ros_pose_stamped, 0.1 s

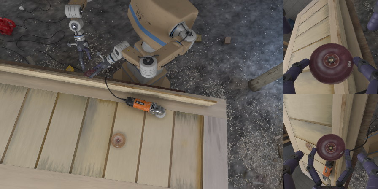R 530 -25 1060, 19 54 -82, -62 -58 -53, 116, tips 0 -67 146, 0 66 146. L 524 30 1007, 74 -22 -63, -62 -58 -52, 93, tips 0 56 146, 0 -53 146. Camera 747 646 2216, -30 -24 -93, -79 60 10
right_pose: {position: {x: 0.5297, y: -0.0248, z: 1.0602}, orientation: {x: -0.889, y: 0.345, z: 0.008, w: 0.300}}
right_gripper: {position: 0.1164}
right_thumb: {thumb_x: 0.0000, thumb_y: -0.0670, thumb_z: 0.1458}
right_index: {index_x: 0.0000, index_y: 0.0661, index_z: 0.1464}
left_pose: {position: {x: 0.5245, y: 0.0302, z: 1.0067}, orientation: {x: -0.785, y: 0.447, z: -0.419, w: 0.095}}
left_gripper: {position: 0.0928}
left_thumb: {thumb_x: 0.0000, thumb_y: 0.0562, thumb_z: 0.1460}
left_index: {index_x: 0.0000, index_y: -0.0532, index_z: 0.1462}

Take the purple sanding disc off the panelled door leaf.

right_pose: {position: {x: 0.5318, y: -0.0161, z: 1.0468}, orientation: {x: -0.889, y: 0.346, z: 0.005, w: 0.299}}
right_gripper: {position: 0.1166}
right_thumb: {thumb_x: 0.0000, thumb_y: -0.0672, thumb_z: 0.1453}
right_index: {index_x: 0.0000, index_y: 0.0664, index_z: 0.1463}
left_pose: {position: {x: 0.5245, y: 0.0301, z: 1.0067}, orientation: {x: -0.785, y: 0.447, z: -0.419, w: 0.095}}
left_gripper: {position: 0.0778}
left_thumb: {thumb_x: 0.0000, thumb_y: 0.0504, thumb_z: 0.1464}
left_index: {index_x: 0.0000, index_y: -0.0440, index_z: 0.1470}
